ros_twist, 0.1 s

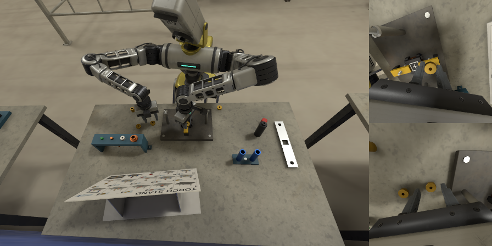R 333 -173 44, 0 0 -100, -44 90 1, 51. L 356 40 100, 0 0 -100, 95 -32 0, 28. Base. Camera 781 183 800, -51 -19 -84, -24 97 -7

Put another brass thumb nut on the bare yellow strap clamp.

right_twist: {linear: {x: 0.000, y: 0.000, z: 0.000}, angular: {x: 0.00, y: 0.00, z: 0.00}}
right_gripper: {position: 0.051}
left_twist: {linear: {x: -0.008, y: -0.007, z: 0.002}, angular: {x: 0.00, y: 0.00, z: 0.00}}
left_gripper: {position: 0.018}
cmd_vel: {linear: {x: 0.000, y: 0.000}, angular: {z: 0.00}}
